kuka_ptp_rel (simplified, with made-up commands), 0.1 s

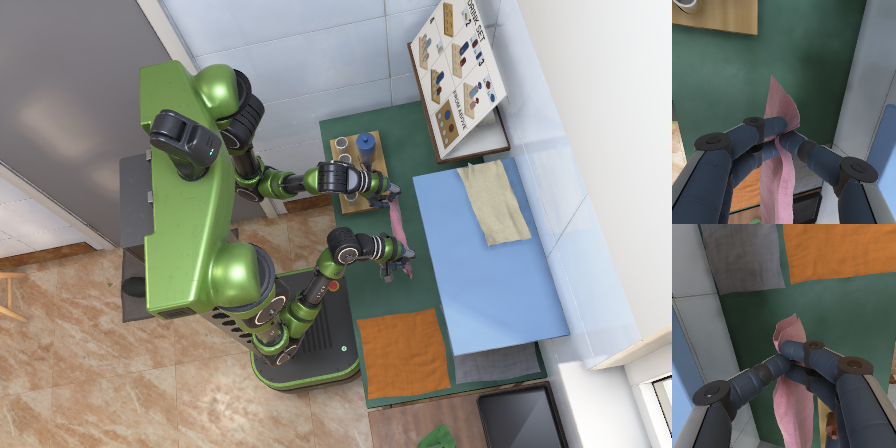R joints -34 -13 143 -32 -78 -152, 421 -98 310, 34 -2 -94, -94 5 -34, 0, tips 0 -3 141, 12 6 144, -12 7 144. L joints -31 -14 144 -26 -75 -157, 422 97 309, 34 -1 -94, 94 -3 34, 0, tips 0 4 141, 12 -6 144, -12 -7 144. Torso joints 696. Base. Camera 350 -612 1825, -6 40 -91, 98 -16 -13

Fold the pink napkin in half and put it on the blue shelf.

R: PTP_REL {A1 0.00, A2 -0.06, A3 -0.05, A4 -0.01, A5 0.10, A6 0.06}
L: PTP_REL {A1 -0.01, A2 -0.05, A3 -0.03, A4 -0.01, A5 0.07, A6 0.04}
SET_torso({t1 9.4})
